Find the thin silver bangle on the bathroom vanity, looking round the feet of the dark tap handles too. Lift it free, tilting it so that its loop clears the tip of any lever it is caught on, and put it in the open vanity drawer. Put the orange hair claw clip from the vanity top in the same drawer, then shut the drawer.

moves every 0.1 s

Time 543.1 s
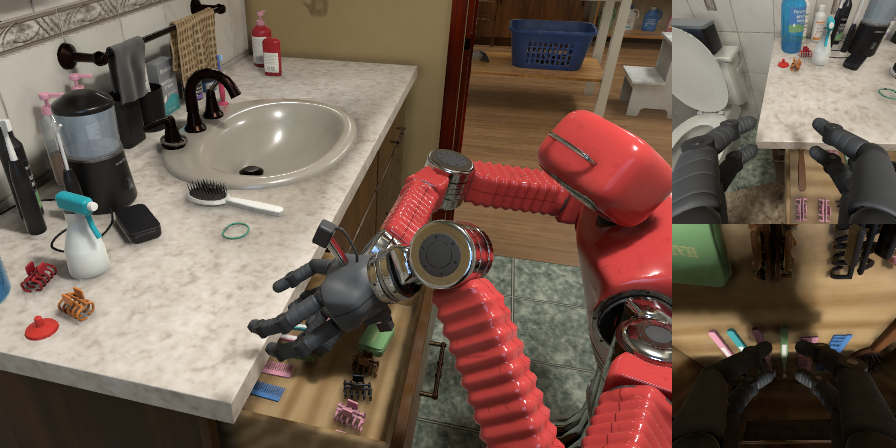C531 R490672441448584517470500405025t518480647i518521647m482521647r482479647e556624505 L483609380418553522526500597062t518539647i518461647m482461647r482539647e562636318

R498502501
R495507501
R492513502
R490516502
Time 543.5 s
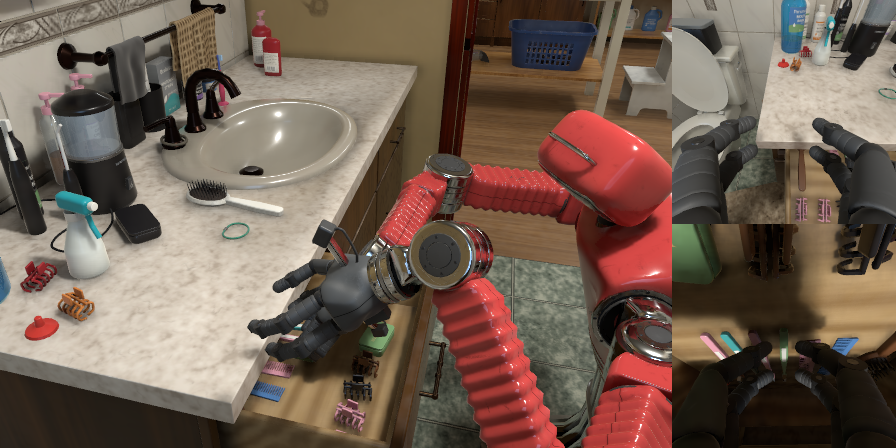C531 R487677441448584517469500405025t518480647i518521647m482521647r482479647e556626505 L483609380418553522526500597062t518539647i518461647m482461647r482539647e562636318

R490515503
R492512502
R494509502
R497505501
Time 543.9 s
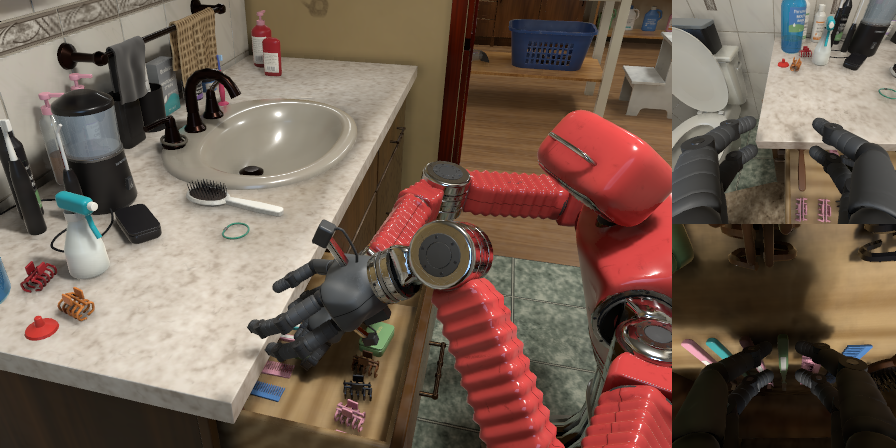C531 R484682442448584517469500405025t518480647i518521647m482521647r482479647e555630504 L483609380418553522526500597062t518539647i518461647m482461647r482539647e562636318

hold
R500499500
hold
hold
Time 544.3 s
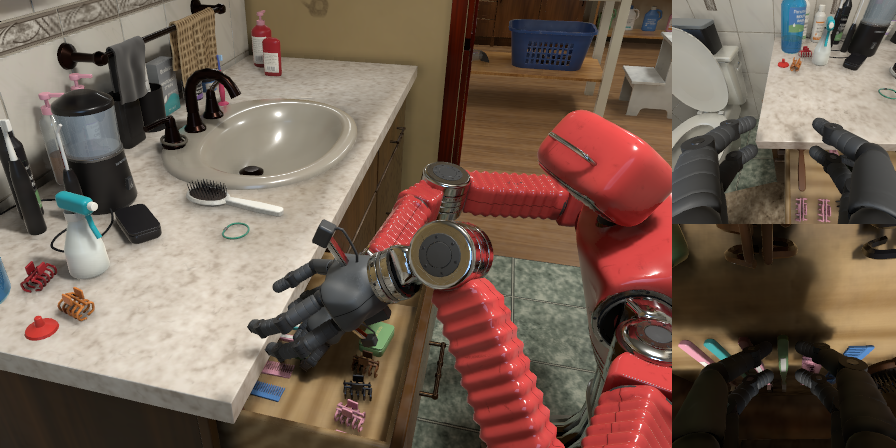C531 R484682442448584517470500405025t518480647i518521647m482521647r482479647e555631504 L483609380418553522526500597062t518539647i518461647m482461647r482539647e562636318

hold
R500500500
R500501500t500499499
R501498500
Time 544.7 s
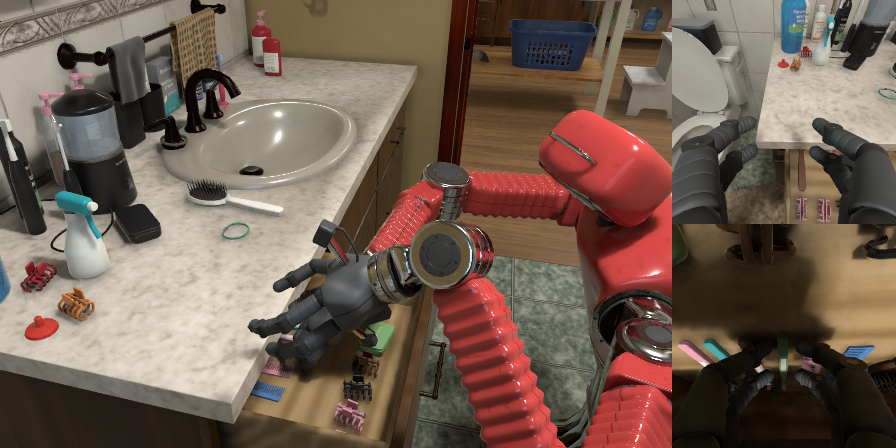C531 R484683442448584517470500405025t518480646i518520646m482521647r482479647e555631504 L483609380418553522526500597062t518539647i518461647m482461647r482539647e562636318

hold
hold
hold
hold
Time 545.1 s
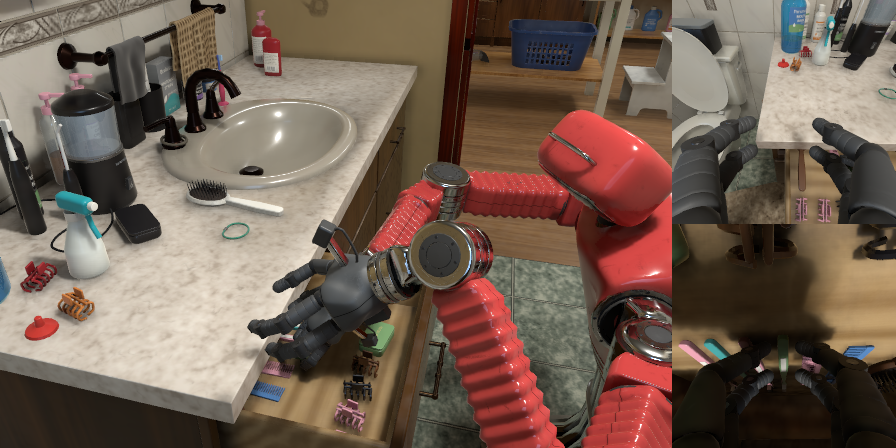C531 R484682442448584517470500405026t518479646i518520646m482521647r482479647e555631504 L483609380418553522526500597062t518539647i518461647m482461647r482539647e562636318

hold
R500498500
hold
hold
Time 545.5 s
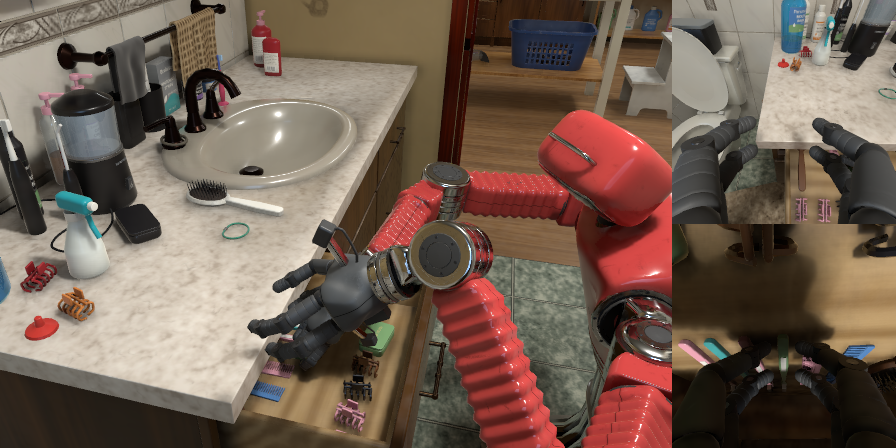C531 R483682443448584517470500405026t518479646i518520646m482521647r482479647e555631504 L483609380418553522526500597062t518539647i518461647m482461647r482539647e562636318

hold
hold
R501499500
hold
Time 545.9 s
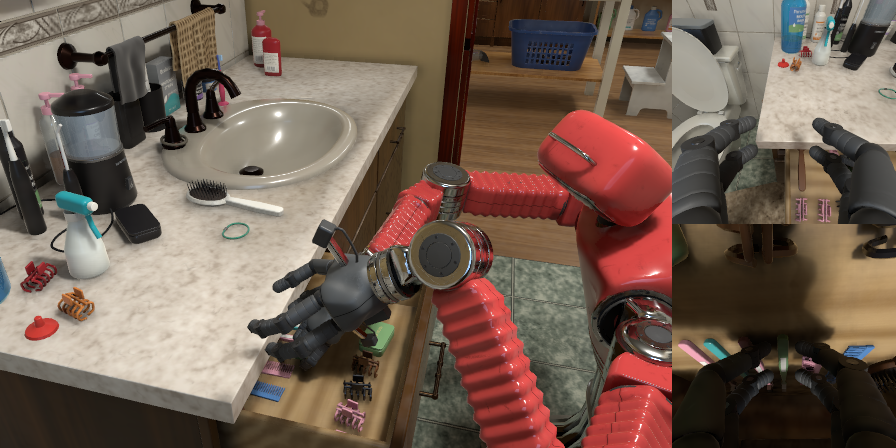C531 R484682442448584516470500405026t518479646i518520646m482521647r482479647e555631504 L483609380418553522526500597062t518539647i518461647m482461647r482539647e562636318

R500500500
R500500500
R501500500
hold
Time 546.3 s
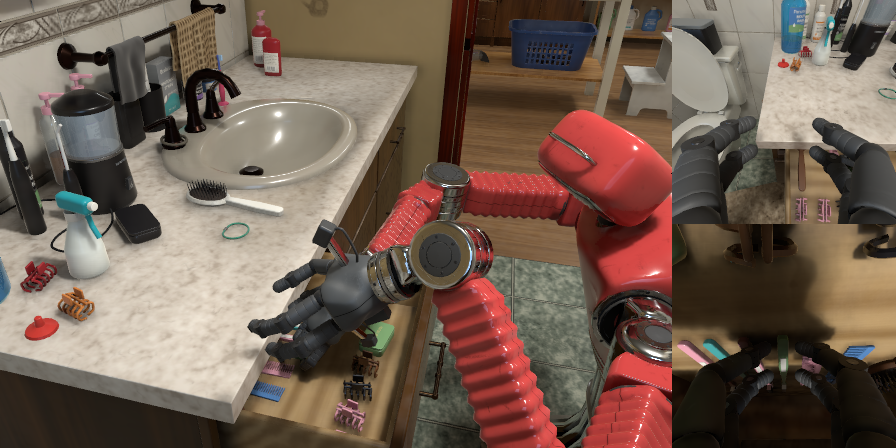C531 R483683443448584516470500405026t518479646i518520646m482521647r482479647e555631504 L483609380418553522526500597062t518539647i518461647m482461647r482539647e562636318

Ri500499500m500499500r500501500
Rt500502500i500495499m500495499r500505499
hold
Rt500503500
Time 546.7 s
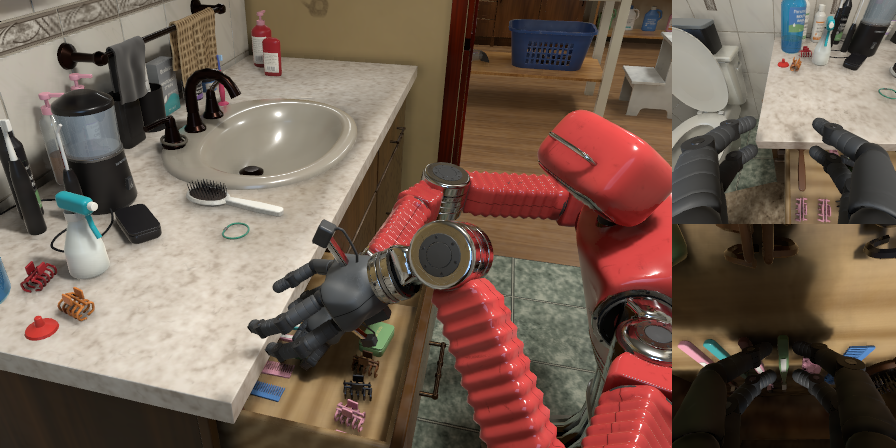C531 R484683443448584516469500405021t518480646i518517646m482517646r482483646e555631504 L483609380418553522526500597062t518539647i518461647m482461647r482539647e562636318

hold
Rt500499501i500504501m500504501r500496501
hold
hold
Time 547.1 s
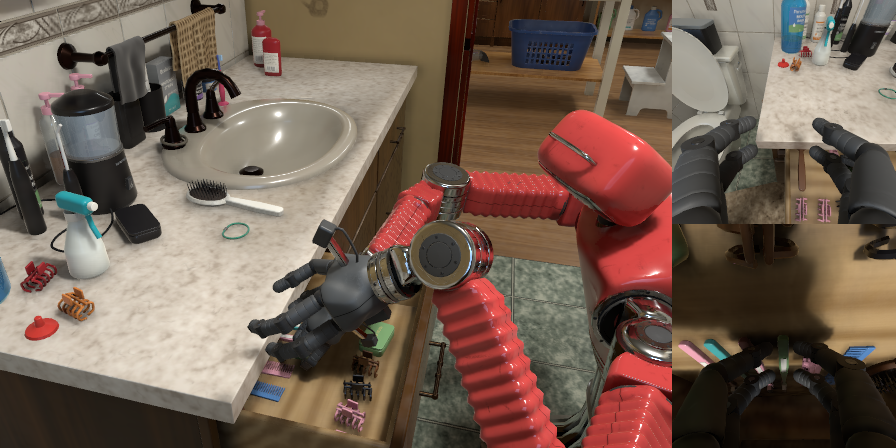C531 R484683443448584517470500405022t518480646i518518646m482519646r482481646e555631504 L483609380418553522526500597062t518539647i518461647m482461647r482539647e562636318

Rt500503500i500497500m500496500r500504500
Rt500505500i500496501
Rm500495500
R500499500t500505500i500496500m500495500r500505500
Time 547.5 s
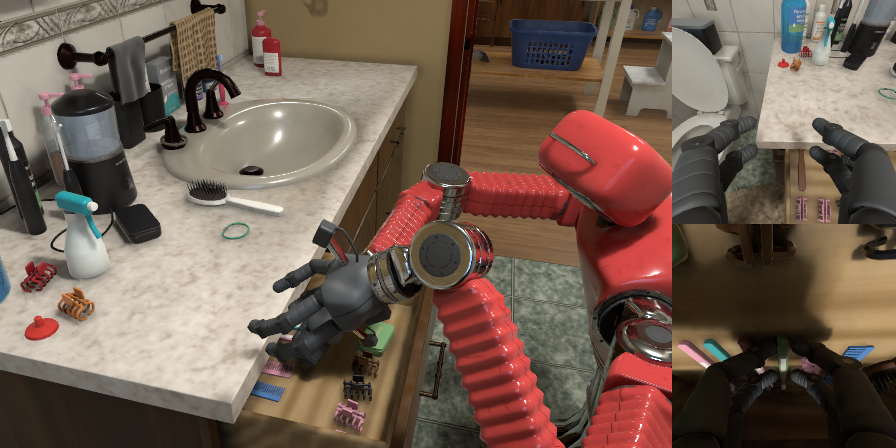C531 R484682442448584516470500405016t518484647i518516647m482515646r482485646e555631504 L483609380418553522526500597062t518539647i518461647m482461647r482539647e562636318

Rt500505500i500495500m500495500r500504500
Rt500505500i500495500m500495500r500504500
Rt500505500i500495500m500495500r500505500
Rt501500500i500500499m500495500r500505500
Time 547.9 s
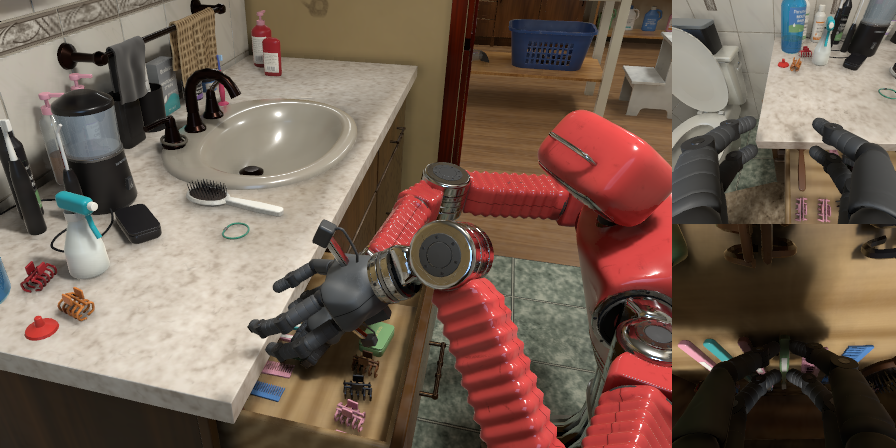C531 R484682442448584516470500405009t518489647i518514647m482509647r482490647e555631504 L483609380418553522526500597062t518539647i518461647m482461647r482539647e562636318

R500499500i500500499m500495500r500505500
Rt500499499m500495500r500505500
Rt500505498i500493498m500496498r500503498
Rt500507498i500491498m500494497r500505497
